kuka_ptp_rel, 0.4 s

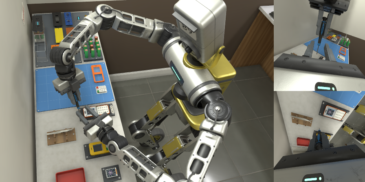R joints 105 21 -100 70 -60 85 -68, 508 -60 178, -12 25 -96, -91 -42 1, 16. L joints 64 44 -85 107 -138 -5 -153, 490 -17 148, 42 -91 -5, -91 -42 -1, 34. Torso joints 349. Base. Camera 572 534 1006, -30 -54 -78, -93 34 12

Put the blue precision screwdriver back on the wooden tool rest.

R: PTP_REL {A1 0.01, A2 -0.09, A3 0.01, A4 -0.05, A5 -0.01, A6 0.03, A7 0.04}
R: GRIP(0.3)
L: PTP_REL {A1 -0.12, A2 -5.22, A3 0.57, A4 -4.45, A5 -0.06, A6 0.09, A7 -0.31}
